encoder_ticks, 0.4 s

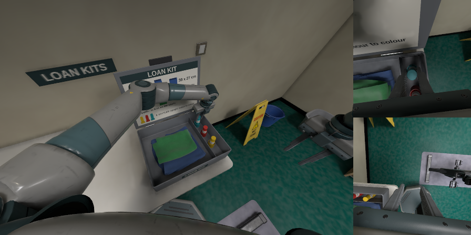R joints 86 86 -83 135 -88 93 -68, 382 -436 267, 0 0 -100, -89 -45 0, 50. L joints 79 -2 -99 64 -108 79 -78, 689 -78 89, 17 10 -98, 53 -85 0, 29. Torso joints 795. Base. Head 7 49. Camera 133 6 717, 65 8 -75, 12 -99 0
3030,3027,1108,3582,1051,3104,1274,50,2943,2022,921,2777,816,2951,1162,29,795,0,0,2048,2127,2603

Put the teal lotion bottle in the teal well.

3030,3027,1108,3582,1051,3104,1274,50,2935,2020,916,2770,810,2942,1162,23,795,0,0,2048,2127,2602
